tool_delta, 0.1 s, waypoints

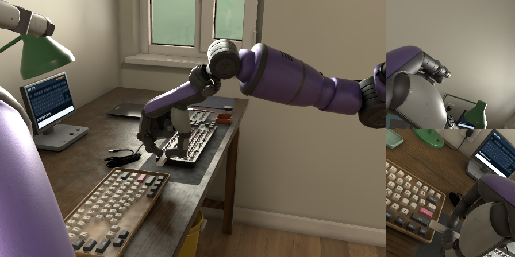R -71 488 1086, -2 100 0, -94 -2 33, 0, tips 29 66 195, 32 98 198, 11 79 110, -17 75 98, -39 73 89. L -298 44 552, 13 19 97, 97 16 -16, 168, tips 26 18 216, 37 -182 218, 7 -183 219, -22 -184 213, -49 -181 180. Camera 547, 1 34 94, 100 -3 0

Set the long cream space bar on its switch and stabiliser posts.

R433491500500499498500t501505499i501495498m500500500r500500500l501500500 L500500500500500500500
